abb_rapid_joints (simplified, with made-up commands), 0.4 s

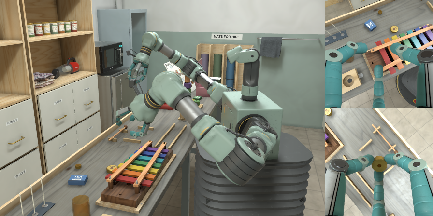R joints 124 63 -88 72 -110 122 -112, 515 -431 299, 38 36 -85, 3 -93 -38, 20, tips 0 -18 145, 17 9 146, -15 8 145. L joints 115 66 -76 109 -95 86 -80, 493 249 300, 52 -52 -67, -38 -85 37, 46, tips 0 31 146, 27 -15 146, -26 -16 146. Torso joints 253. Base. Camera 404 1228 665, -2 -95 -30, -100 2 -1
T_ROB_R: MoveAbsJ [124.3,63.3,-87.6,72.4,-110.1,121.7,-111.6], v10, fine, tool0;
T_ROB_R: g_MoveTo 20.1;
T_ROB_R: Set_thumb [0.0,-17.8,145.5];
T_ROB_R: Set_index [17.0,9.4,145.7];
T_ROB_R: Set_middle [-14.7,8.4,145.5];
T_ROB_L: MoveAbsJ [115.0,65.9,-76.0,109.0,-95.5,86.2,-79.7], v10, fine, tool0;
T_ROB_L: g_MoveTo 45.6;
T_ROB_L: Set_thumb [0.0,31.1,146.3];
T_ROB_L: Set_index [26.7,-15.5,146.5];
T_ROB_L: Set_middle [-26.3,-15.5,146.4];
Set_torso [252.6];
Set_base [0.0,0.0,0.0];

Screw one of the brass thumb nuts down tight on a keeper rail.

T_ROB_R: MoveAbsJ [118.6,64.0,-74.3,93.3,-100.9,106.4,-92.8], v300, fine, tool0;
T_ROB_R: g_MoveTo 5.1;
T_ROB_R: Set_thumb [0.0,-7.0,140.4];
T_ROB_R: Set_index [2.5,1.2,138.1];
T_ROB_R: Set_middle [-1.5,1.5,138.0];
T_ROB_L: Set_thumb [0.0,31.3,146.4];
T_ROB_L: Set_index [26.4,-15.7,146.1];
T_ROB_L: Set_middle [-26.5,-15.8,146.5];
Set_base [0.0,0.1,0.0];
